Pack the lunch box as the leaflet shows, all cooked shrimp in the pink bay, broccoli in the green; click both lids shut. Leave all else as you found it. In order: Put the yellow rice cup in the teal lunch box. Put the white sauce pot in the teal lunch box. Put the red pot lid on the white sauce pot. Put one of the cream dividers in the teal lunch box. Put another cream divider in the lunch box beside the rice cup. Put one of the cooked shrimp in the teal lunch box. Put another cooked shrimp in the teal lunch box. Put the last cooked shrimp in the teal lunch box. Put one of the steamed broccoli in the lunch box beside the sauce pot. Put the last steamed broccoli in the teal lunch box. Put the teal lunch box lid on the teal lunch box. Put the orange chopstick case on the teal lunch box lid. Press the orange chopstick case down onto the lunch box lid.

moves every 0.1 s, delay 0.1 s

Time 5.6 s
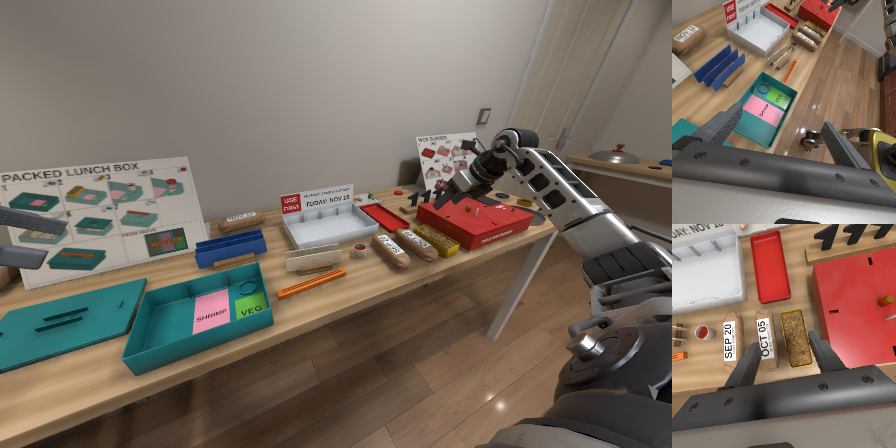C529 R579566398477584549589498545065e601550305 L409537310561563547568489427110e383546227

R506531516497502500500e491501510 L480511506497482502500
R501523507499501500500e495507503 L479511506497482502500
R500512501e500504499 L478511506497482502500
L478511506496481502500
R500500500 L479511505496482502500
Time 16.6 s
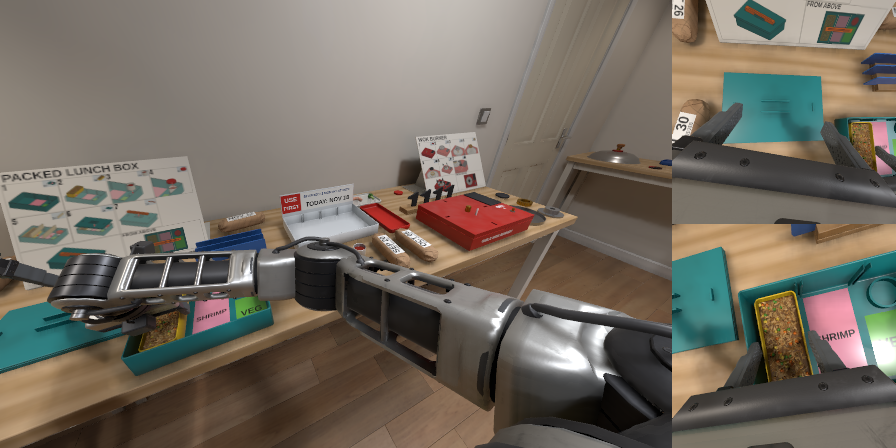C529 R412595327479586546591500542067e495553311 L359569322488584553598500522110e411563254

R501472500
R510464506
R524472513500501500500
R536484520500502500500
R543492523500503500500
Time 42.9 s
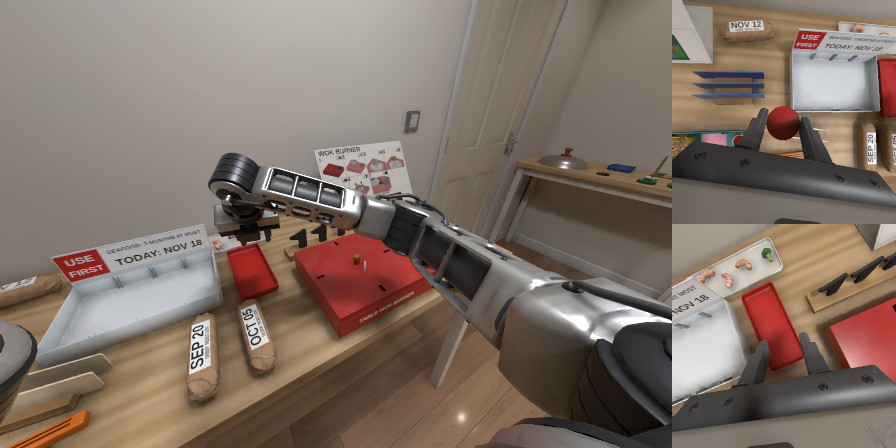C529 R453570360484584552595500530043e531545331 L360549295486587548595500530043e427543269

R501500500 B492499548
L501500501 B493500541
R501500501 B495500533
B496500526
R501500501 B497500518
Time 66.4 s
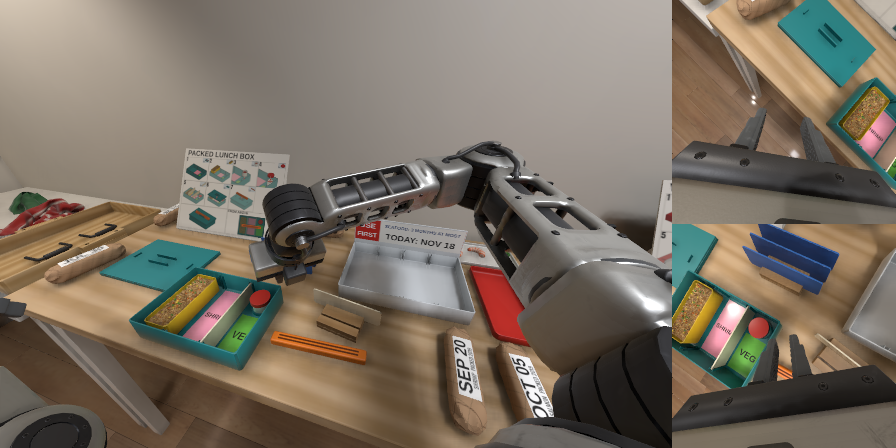C529 R476575335477586545589500546017e555523332 L369570308484584552596500529049e434567263

R527494502499482500500
R527494503499482500500
R527494503500481500500
R527494502500481500500
R527494501500481499500
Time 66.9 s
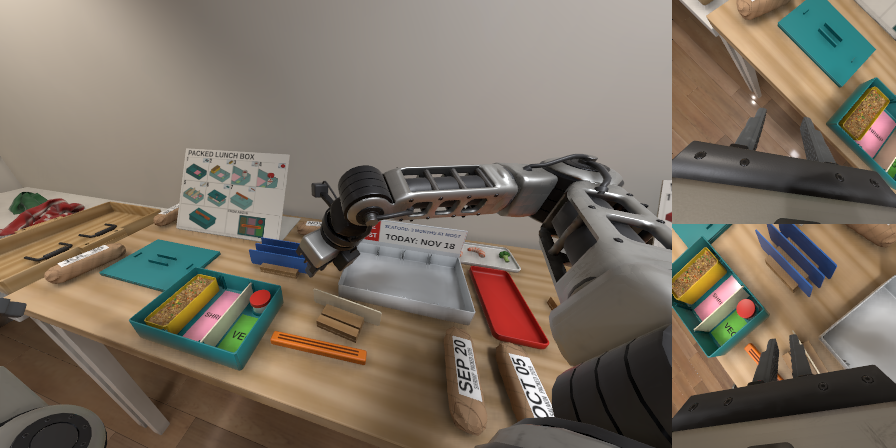C529 R491572336463586534568500573017e581526324 L369570308484584552596500529049e434567263

R527493502500482499500
R525497502500483500500
R520504502500486500500
R513511501500491500500
R505514500
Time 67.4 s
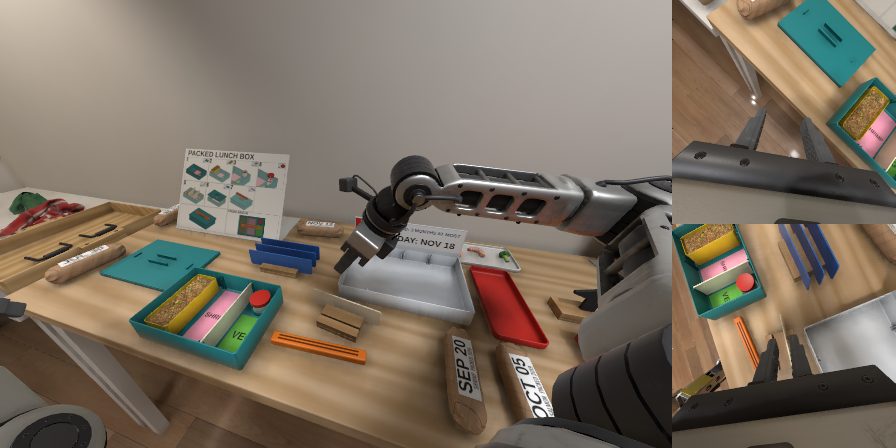C529 R503571337455586522544500590017e598530311 L369570308484584552596500529049e434567263

R501512500
R500506500
hold
hold
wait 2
R500518497
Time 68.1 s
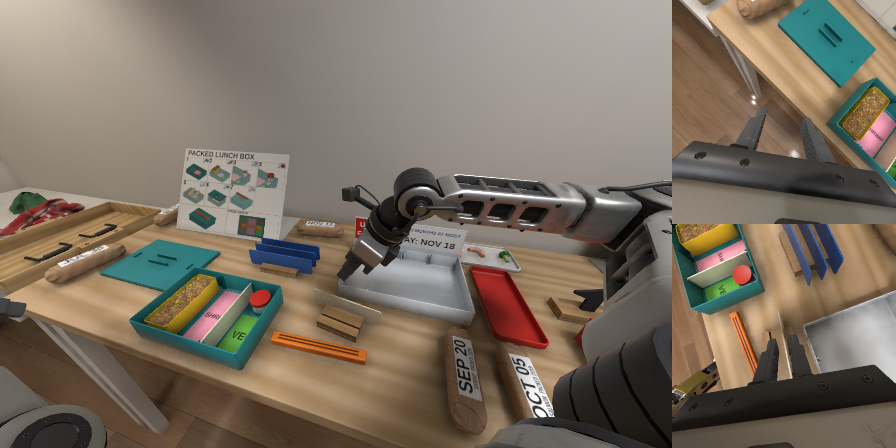C529 R504575337454586521542500591017e599531309 L369570308484584552596500529049e434567263

R499534494
R500536495
R500528498
R500520499
R500514499
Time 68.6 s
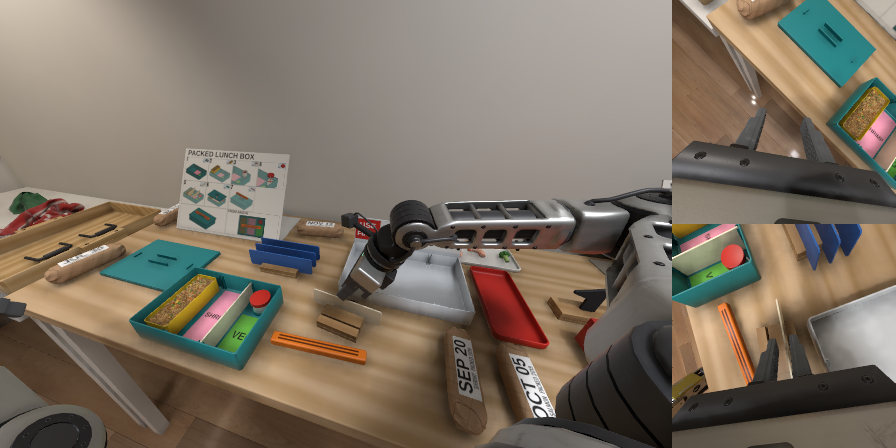C529 R504588335455587521542500591017e599534310 L369570308484584552596500529049e434567263

hold
R500502500
hold
hold
R501500500500500499483
hold
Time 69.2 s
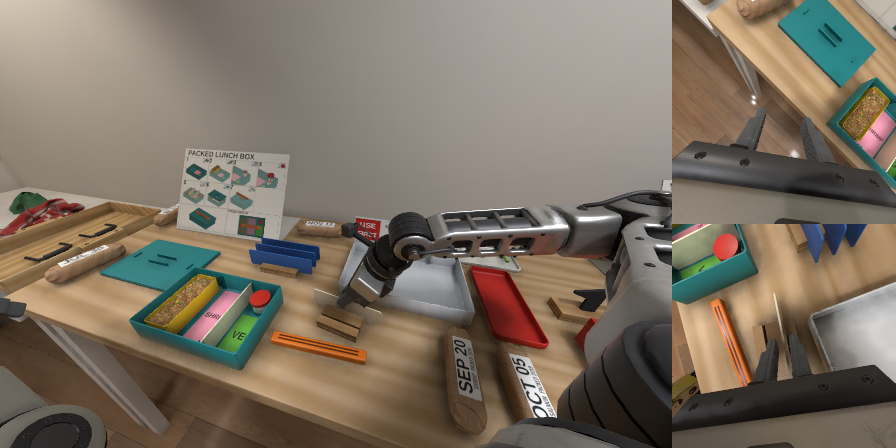C529 R504592335454586521542500591017e599534310 L369570308484584552596500529049e434567263

hold
hold
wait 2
R499481500
R499463500
R497458500500502500500
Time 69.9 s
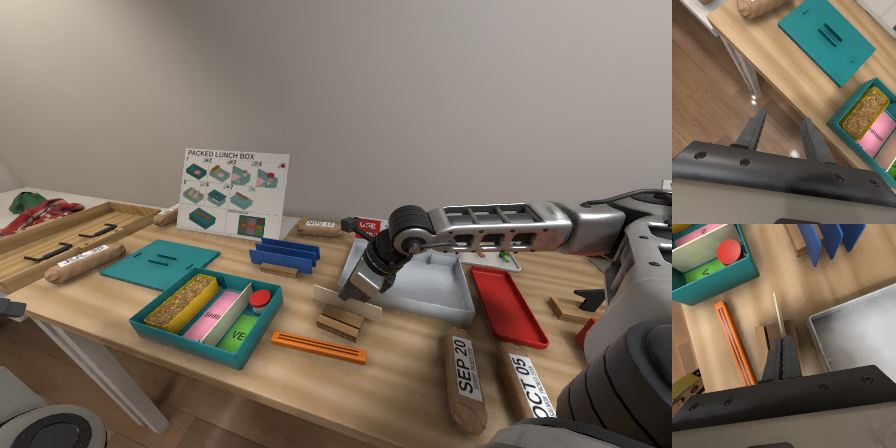C529 R504587335455587521543500590002e599534310 L369570308484584552596500529049e434567263

R492464500500504500500e492490507
R483475501500508500500e482488516
R474485502500513500500e473486524
R468493502500516500500
R465496502500517500500
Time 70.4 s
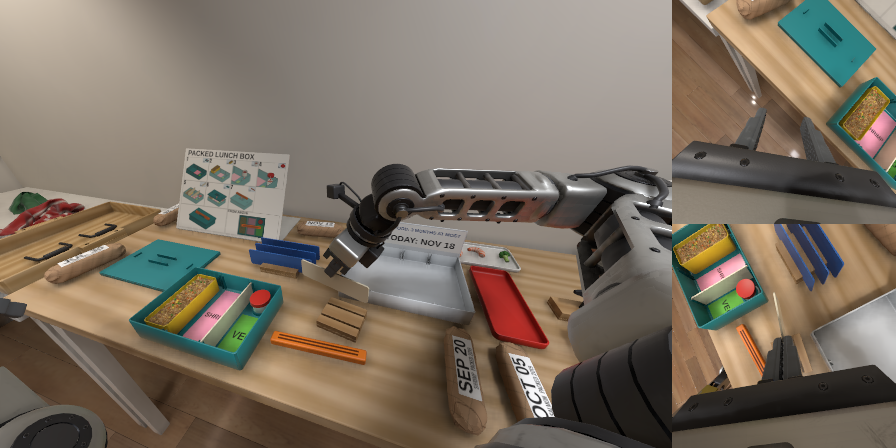C529 R497573336458587526553500585002e592528316 L369570308484584552596500529049e434567263

R465498502501518500500
R464498501501518500500
R464498501500518501500
R465499501500518501500
R465499501500518500500
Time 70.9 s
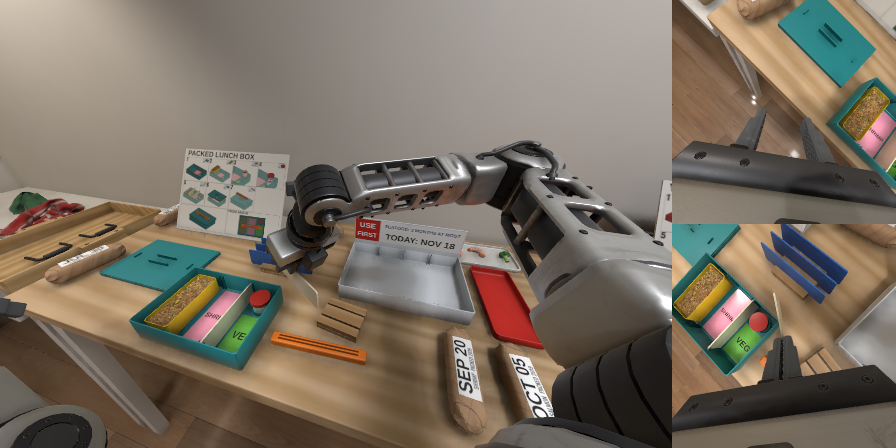C529 R477571337470587540579500561002e566523329 L369570308484584552596500529049e434567263

R465498501500518500500e447491505
R465498501500518500500e447490500
R465498500500518501500
R465498500500518501500
R466498500500518500500
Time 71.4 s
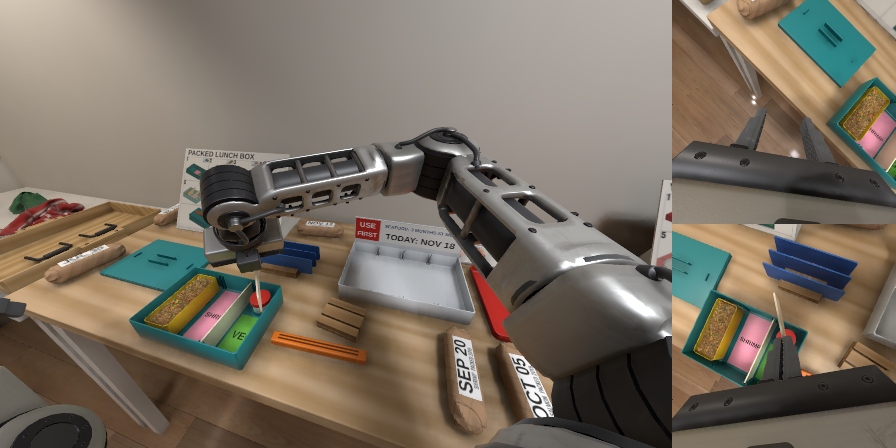C529 R458571337485587547595500531002e538519331 L369570308484584552596500529049e434567263

R466498500500518500500
R465498500500518500500
R465498500501518500500
R465498500501517500500
R465498500500517501500
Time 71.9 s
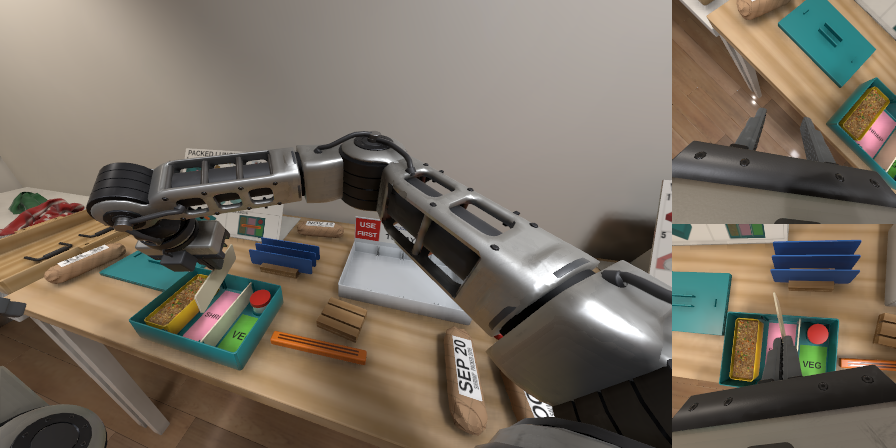C529 R439570337502587550600499498002e512519324 L369570308484584552596500529049e434567263

R466499501500517501500
R472504500501514500500
R480510500501510500500
R490514501500506501500
R497514501500502501500
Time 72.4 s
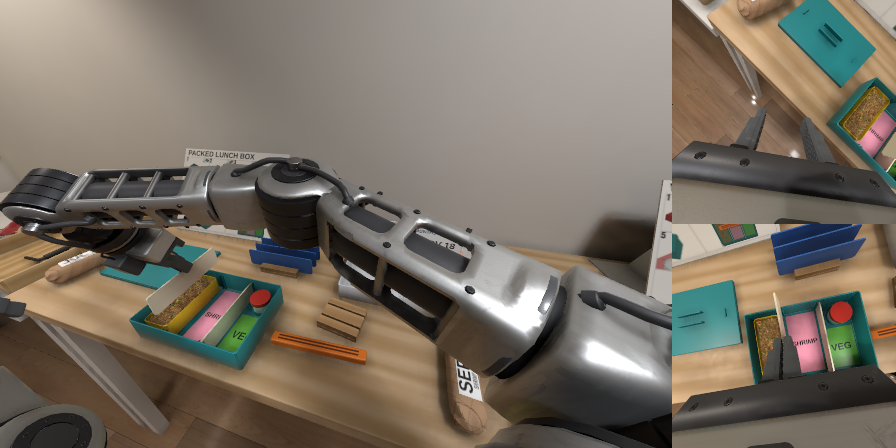C529 R425572337514587548596499473002e490523308 L369570308484584552596500529049e434567263

R500508501
R500503501
hold
hold
hold
R500506500
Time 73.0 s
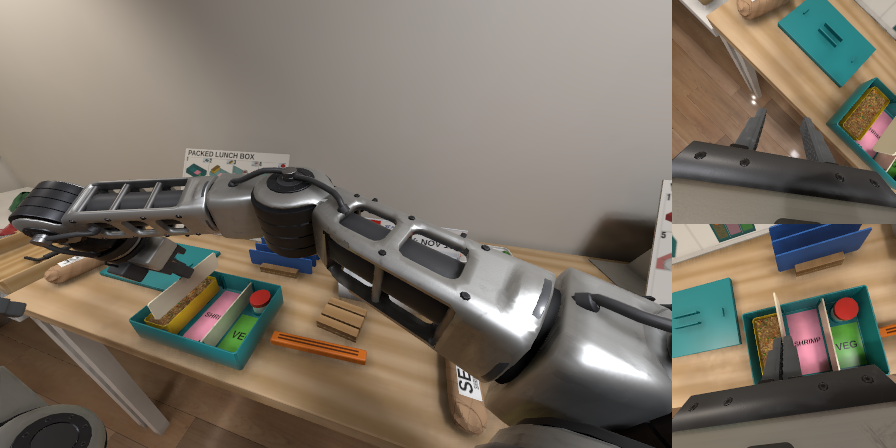C529 R424575337514587548596500472002e489525307 L369570308484584552596500529049e434567263

R500512501
R500515501
R500513501
R500512500
R500511500
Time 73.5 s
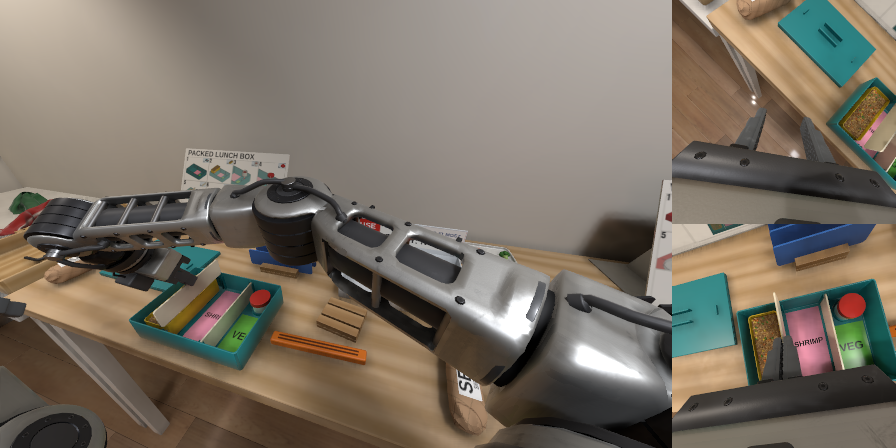C529 R424581338514587548596500472002e489528307 L369570308484584552596500529049e434567263

R500514500
R500519501
R501521503
R501523504
R501526504
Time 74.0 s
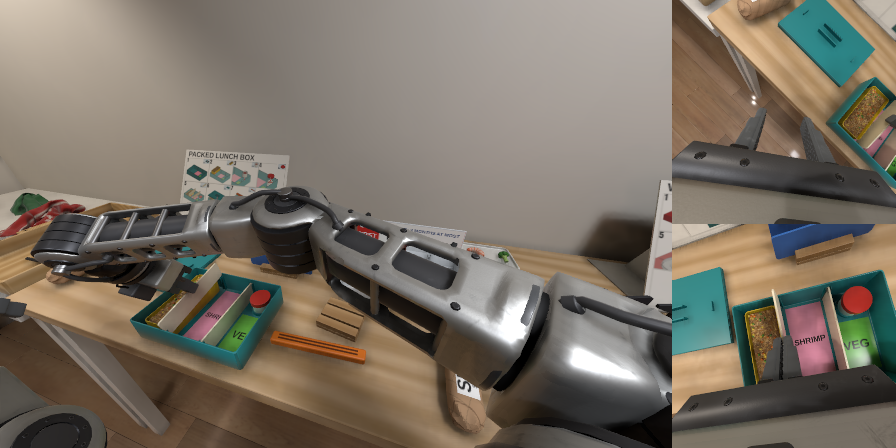C529 R423585338513586549596501472002e487531308 L369569308484584553596500529049e433567264

R501528504
R501526503
hold
hold
R501509503
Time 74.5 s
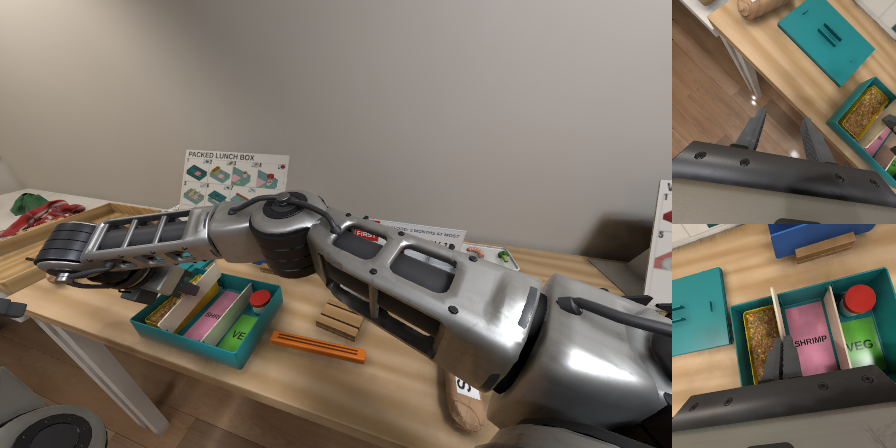C529 R423587338514585550596501472002e487532307 L369569308484584553596500529049e433567264

R501496503
R501484503
R501472502
R501468499
R500471500
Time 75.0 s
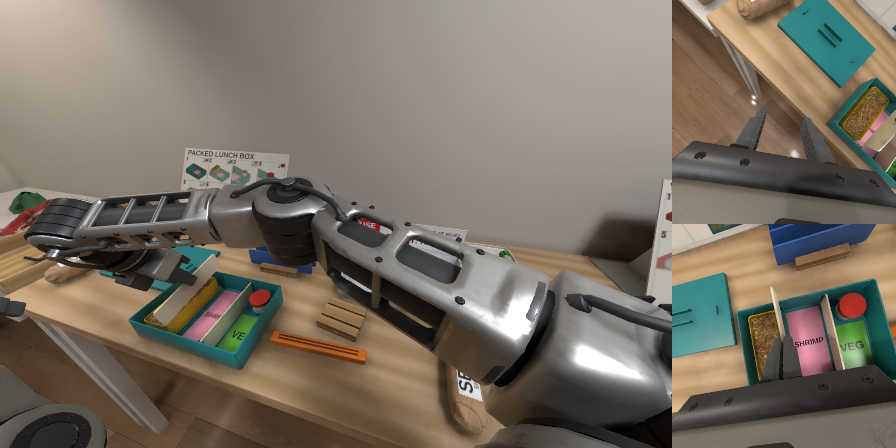C529 R424581338514587548596500472002e488528307 L369569308484584552596500529049e434566263

R500481501
R499492500
R500503499
R500510500
R500509500
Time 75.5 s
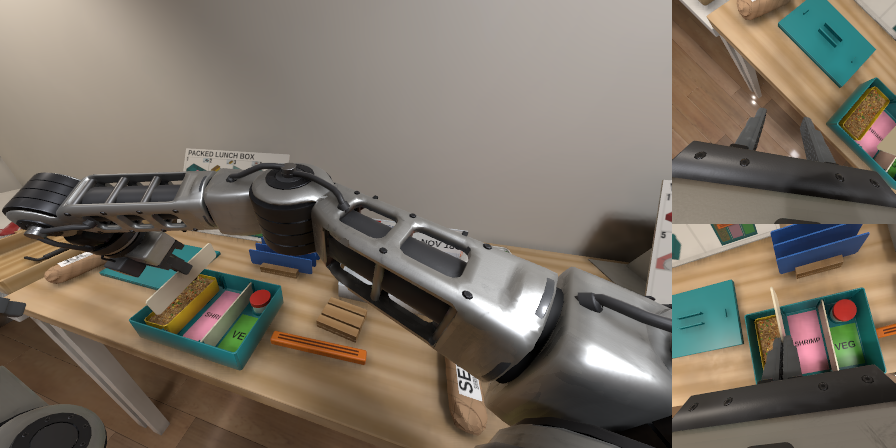C529 R424573337514587548596500472002e489524307 L369569308484584552596500529049e434566263

hold
hold
hold
hold
R500507500495500501500
R501514500491500502500
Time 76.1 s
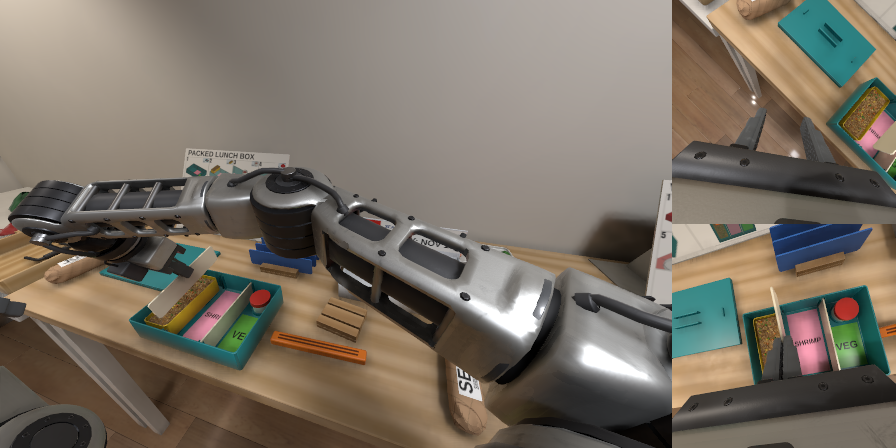C529 R424575337514587548596500472002e489525307 L369570308484584552596500529049e434567263

R501515501490500503500
R500511500493500502500
R500506500496500501500
hold
hold
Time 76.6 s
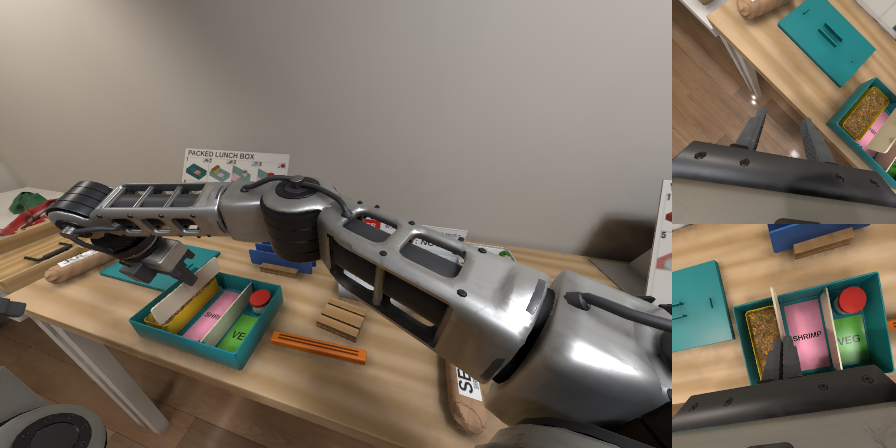C529 R424581337511593536596500472002e490528309 L369570308484584552596500529049e434567263

hold
hold
R500502500
R500504500
R500506499
R500507499
